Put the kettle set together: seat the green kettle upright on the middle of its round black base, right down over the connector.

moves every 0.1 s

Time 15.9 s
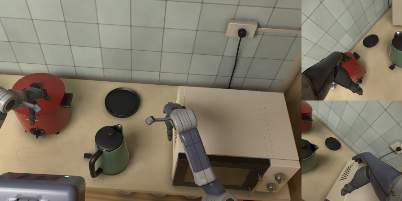C554 R527765417497600502493498600096t515488623i521606624m504606625r487607622l472604602e566761337 L405765429501600500468500405096t515512623i521394624m504394625r487393622l472396602e354766364

R500499499 L500499499
Re494507505
Re482521512
Re474528516
Re472526517 L499500499
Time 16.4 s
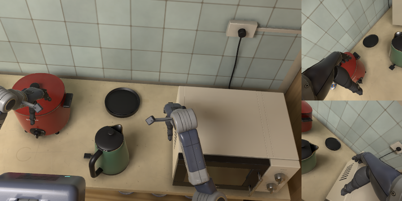C554 R528765417497600502493498600096t515488623i521606624m504606625r487607622l472604602e560768341 L405765430501600500468500405096t515512623i521394624m504394625r487393622l472396602e354766364

Re471523517
R499499499e470520516
Re470516516
Re470514515
Re470512514
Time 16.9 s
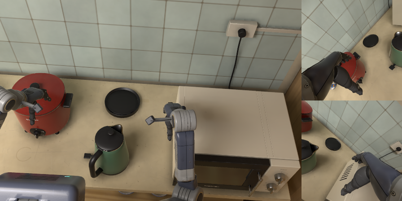C554 R527765417497600502493498600096t515488623i521606624m504606625r487607622l472604602e543779350 L404765429501600500468500405096t515512623i521394624m504394625r487393622l472396602e354766364

Re470509513
Re470507513
Rt500501500i500499500m500499500r500499500e470506513
R498499498501502500500t500509501i500491501m500491500r500491500l500493504e478504508 L500499498
R495498497502504501500t500512501i500487501m500488500r500488500l500491505e491503501 L500498496
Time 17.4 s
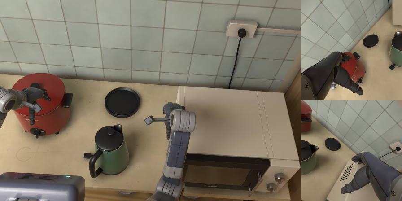C554 R527765417497600503495497600091t515494624i521599625m504601625r488601622l472600604e528783357 L404765429501600500468500405096t515512623i521394624m504394625r487393622l472396602e354766364

R492496497503507503500t500515501i500487501m500488500r500488500l501491504e496503498 L500496494
R488495496504511505500t500513500i500488500m500488500r500488500l501490504 L500494492
R485494496505514506500t500512500i500489500m500488500r500488500l500492502 L500493490
R483494496505515506500t500506500i500496500m500489500r500490500l500491501 L500492488
R482493495506516506500t500505500i500496500m500495500r500495500 L500491488
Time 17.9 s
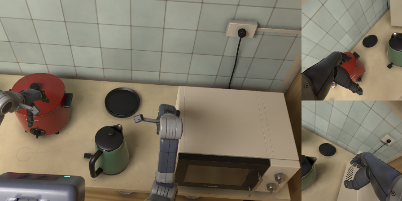C554 R519762416489598514520489597057t515511624i521583626m504582625r488582622l473585609e523786356 L404762425501600500468500405096t515512623i521394624m504394625r487393622l472396602e353765364

R481493495506516506500t500503500m500500499r500497500l500497500 L500491488
R481494495506516507500t501515498i500491499m500498499r500499500 L500492488
R482494495506516507500t500504500i500498500m500498500l500499500 L500493490e494493499
R482494494506516507500t501513498i500493499m500494500 L501494492e491490498
R481495493505516507500t499493501i500503500m500500501e479504500 L500496494e492491498
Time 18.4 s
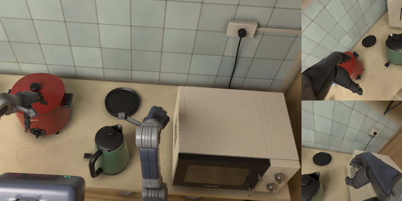C554 R508759414484594530551482584038t516523623i521575625m504578625r488581622l473583609e515789356 L404758420500600500468500405096t515512623i521394624m504394625r487393622l472396602e350762363

R480496490505516506500e465506497 L500497497e496495498
R479497487506517506500e455508492 Le499498500
R479499483506517507500e454509487
R479501480505516507500e458508482 L500500498
R479502477505516506500e462508477
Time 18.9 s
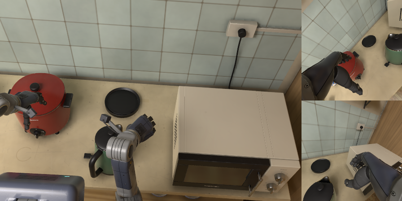C554 R496758407484587546577482561051t515514625i521580625m504580626r488581622l473583609e493793351 L404758419501600500468500405096t515512623i521394624m504394625r487393622l472396602e349761363

R479503474506517506500e464508473
R479504471506517506500e466508468
R478505468505516507500e469507463
R477506466505516507500e472506459
R477507466505516506500e475504456
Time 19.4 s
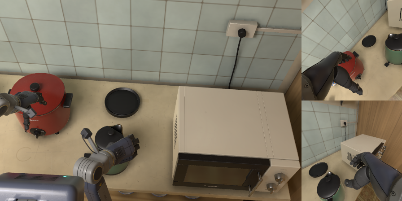C554 R484760393490580559593486535051t515514625i521580625m504580626r488581622l473583609e474797333 L404758419501600500468500405096t515512623i521394624m504394625r487393622l472396602e349761363

R476508468505516506500e478502454
R473509471505516507500e480498454
R469512476505516506500e482495457
R464515483504515506500e483492462
R462517492504513505500e484490473
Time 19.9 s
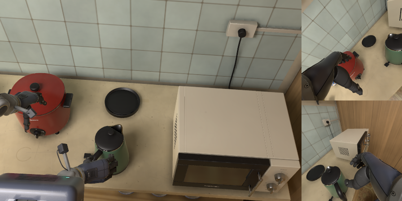C554 R467766380501572569600495504051t515514625i521580625m504580626r488581622l473583609e463796309 L404758419501600500468500405096t515512623i521394624m504394625r487393622l472396602e349761363

R462518501503510504500e485490485
R468516506502507503500e487491494
R476512506501504503500e490493499
R486507503501502502500e494496500 L502499499
R496503500
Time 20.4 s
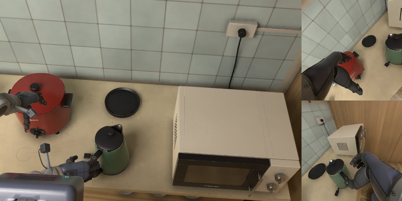C554 R451774383507569572600499491051t515514625i521580625m504580626r488581622l473583609e457792305 L404758420501600500468500405096t515512623i521394624m504394625r487393622l472396602e349761363

hold
hold
hold
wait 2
R502499499 L502499498
hold
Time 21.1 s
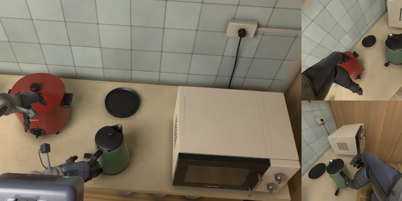C554 R452773383507569572600500491051t515514625i521580625m504580626r488581622l473583609e457792305 L404758419501600500468500405096t515512623i521394624m504394625r487393622l472396602e349761363

hold
hold
hold
R501503498e499503500 L501503499e499504500
R501510498e499510500 L501509499e500510500
R501516499e499516500 L501516498e500517500
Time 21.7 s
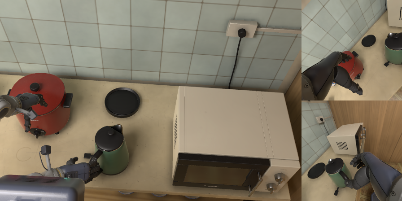C554 R452777383507569572600500491051t515514625i521580625m504580626r488581622l473583609e457794305 L404761419501600500468500405096t515512623i521394624m504394625r487393622l472396602e349763363

R501521499e500520500 L501521499e500522499
R501526499e503523500 L501525499e500525497
R501524499e502522501 L501523499e500523498
R501521499e500520501 L501521498e500522499
R501519499e499520500 L501519498e500521500
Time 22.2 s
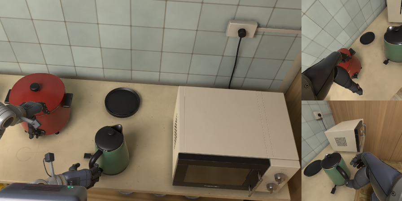C554 R452790383507569572600500491051t515514625i521580625m504580626r488581622l473583609e458806305 L404774419501600500468500405096t515512623i521394624m504394625r487393622l472396602e349776362

R501519499e499520500 L501519499e500520500
R501519499e499519501 L502518499e500519501
R501518499e499519501 L502518499e500519501
R501519499e499519500 L501519499e500520500
R501520499e500520500 L501520499e500521500
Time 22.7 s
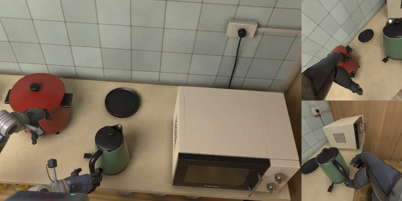C554 R452800383507569572600500491051t515514625i521580625m504580626r488581622l473583609e458817305 L404784419501600500468500405096t515512623i521394624m504394625r487393622l472396602e349787363

R501520499e500520500 L501519499e500521500
R501518499e499519501 L501517499e500519501
R501513499e496517501 L501513499e499515502
R501507499e496511501 L501507498e499509502
hold
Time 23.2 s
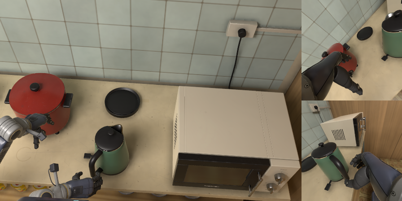C554 R451808383507569572600500491051t515514625i521580625m504580626r488581622l473583609e457827305 L404793419501600500468500405096t515512623i521394624m504394625r487393622l472396602e349795363

L501499499
R502500498
hold
hold
R502503509 L501500499
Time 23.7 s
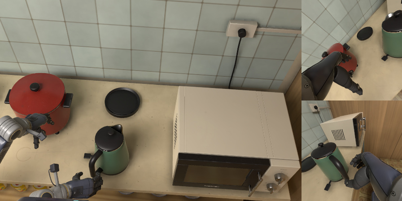C554 R452808383507569572600500491051t515514625i521580625m504580626r488581622l473583609e457827305 L404793419501600500468500405096t515512623i521394624m504394625r487393622l472396602e349795363

R503505519
R504505523
R503503523
R502502520500499501500
R502501516
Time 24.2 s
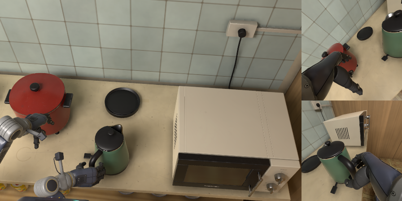C554 R453811396506570571600500492051t515514625i521580625m504580626r488581622l473583609e455826310 L404793419501600500468500405096t515512623i521394624m504394625r487393622l472396602e349795363

R502500508
hold
R501500499
Rt500505500i500495500m500495500r500495500l500494500
hold
Rt500505500i500495500m500495500r500495500l500494500
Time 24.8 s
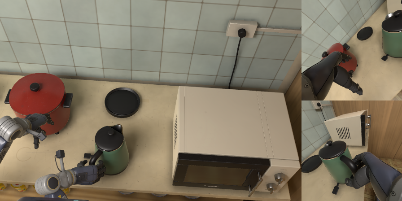C554 R454811397506570572600500492043t515518625i521576625m504576626r488577622l472577609e455825312 L404793419501600500468500405096t515512623i521394624m504394625r487393622l472396602e349795363

Rt500505500i500495500m500494500r500495500l500494500
Rt500504500i500496500m500494500r500495500l500494500
Rt500504500i500496500m500494500r500495500l500495500
Rt500505500i500496500m500494500r500495500l500495500
Rt500505500i500496500m500494500r500495500l500495500
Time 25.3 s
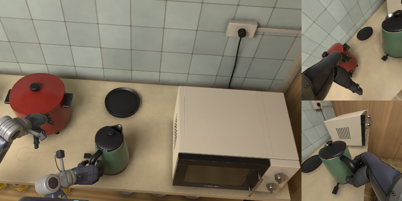C554 R454811397506570572600500492028t515524625i521569625m504567626r488569622l472569609e455825312 L404793419501600500468500405096t515512623i521394624m504394625r487393622l472396602e349795363

Rt500505500i500496501m500494500r500495500l500495500
Rt500506499i500496500m500494499r500495500l500495500
Rt500506500i500494500m500494500r500495500l500495500
Ri500493500m500495500r500494500l500495500
Rt500504500m500495500r500500499l500495500
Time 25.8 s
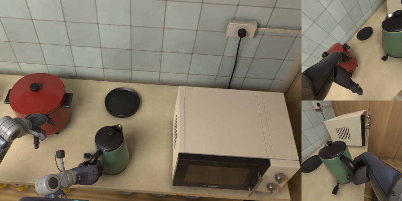C554 R454811397506570572600500492012t515532625i521561626m504558626r487563622l472561609e455825312 L404793419501600500468500405096t515512623i521394624m504394625r487393622l472396602e349795363

Rt500505500i500494500m500494500l500495500
Rt500505500i500493500m500499500r500501499l500495500
Rt500505500i500493499m500500499l501495500
Rt500505500i500495499
Rt500503499m500497499l500495500
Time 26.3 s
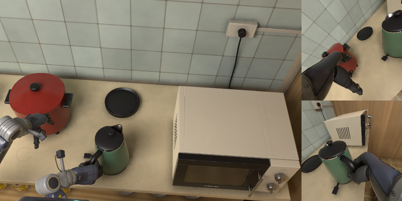C554 R454811397506570572600500492004t515537625i521555626m504557625r487564621l473554609e455825312 L404793419501600500468500405096t515512623i521394624m504394625r487393622l472396602e349795363

Rt501509497i500494498m500495499
Rt501514495i499491497m500494498r500499500
R503499497t501514495i499490497
R509499495501502500500i499491497
R516499492502503499500r500499500
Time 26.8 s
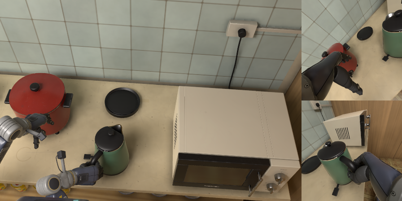C554 R455811396507569572600500490000t515539624i521553626m504553625r487564621l472550609e456826311 L404793419501600500468500405096t515512623i521394624m504394625r487393622l472396602e349795363

R522499490503503499500r500499500
R526500490504503500500e514510493
R529500491504504500500i500494498m501500500r500499500l502499500
R531500493504505500500i500495498m500499500r500499500l503498499
R531501496505505500500i500496498
